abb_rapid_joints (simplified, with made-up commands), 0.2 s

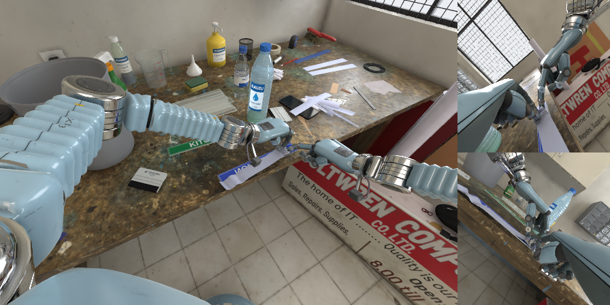R joints 67 60 -97 88 39 6 42, 571 -108 914, 11 13 -99, 64 75 17, 0, tips 35 119 86, 32 167 127, 6 62 69, -9 58 63, -21 58 57. L joints 68 47 -89 91 2 -17 84, 598 -10 940, 16 -15 -98, -73 65 -22, 0, tips 18 -83 125, 17 -98 127, 7 -73 70, -10 -65 58, -22 -62 51. Torso joints 479. Head 17 49. Camera 101 23 1435, 63 20 -75, 30 -96 0
T_ROB_R: MoveAbsJ [66.6,60.0,-96.5,87.9,38.7,6.3,42.1], v10, fine, tool0;
T_ROB_R: g_MoveTo 0.0;
T_ROB_R: Set_thumb [34.5,119.3,85.7];
T_ROB_R: Set_index [31.7,166.9,127.0];
T_ROB_R: Set_middle [6.1,62.5,68.9];
T_ROB_R: Set_ring [-9.2,58.2,62.6];
T_ROB_R: Set_little [-21.0,57.8,56.6];
T_ROB_L: MoveAbsJ [68.1,46.6,-89.4,90.5,2.1,-17.2,83.9], v10, fine, tool0;
T_ROB_L: g_MoveTo 0.0;
T_ROB_L: Set_thumb [17.9,-82.6,125.2];
T_ROB_L: Set_index [17.5,-97.7,126.6];
T_ROB_L: Set_middle [6.7,-73.4,70.2];
T_ROB_L: Set_ring [-9.8,-64.6,58.0];
T_ROB_L: Set_little [-21.9,-62.1,51.3];
Set_torso [479.1];
Set_head [17.3,48.6];

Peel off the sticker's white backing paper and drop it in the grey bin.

T_ROB_R: MoveAbsJ [67.0,59.9,-97.1,87.9,38.7,6.0,42.3], v20, fine, tool0;
T_ROB_R: Set_thumb [34.7,119.1,85.7];
T_ROB_R: Set_index [30.9,164.2,128.4];
T_ROB_R: Set_middle [5.9,61.8,69.3];
T_ROB_R: Set_ring [-9.5,58.1,62.5];
T_ROB_R: Set_little [-20.8,58.0,57.1];
T_ROB_L: MoveAbsJ [67.8,47.3,-89.3,90.5,2.0,-16.5,83.8], v20, fine, tool0;
T_ROB_L: Set_thumb [17.1,-93.1,120.6];
T_ROB_L: Set_index [18.9,-87.2,123.9];
T_ROB_L: Set_middle [7.6,-71.6,68.6];
T_ROB_L: Set_ring [-10.0,-65.0,58.5];
T_ROB_L: Set_little [-20.6,-61.9,51.6];
